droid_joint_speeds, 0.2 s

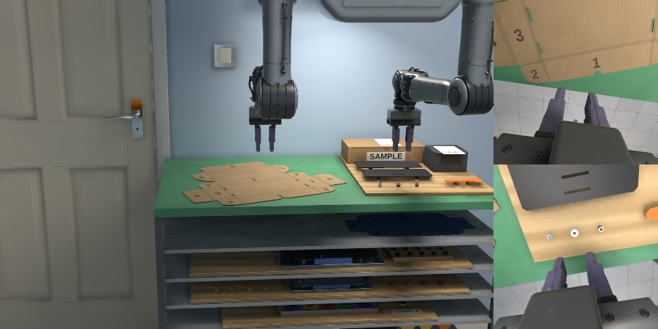R joints -5 2 -11 98 9 -93 2, 401 -192 995, 0 0 -100, 0 -100 0, 30. L joints -16 1 -1 111 4 -96 -3, 340 248 1014, 0 0 -100, 0 -100 0, 30. Torso joints 710. Base. Camera -1488 385 1442, 97 -4 -25, -4 -100 0

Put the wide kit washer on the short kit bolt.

[0.01, 0.00, 0.00, -0.01, 0.00, 0.00, 0.00, 0.68, 0.01, 0.00, 0.00, -0.01, 0.00, 0.00, 0.00, 0.68, 0.000, 0.004, -0.051, 0.10]
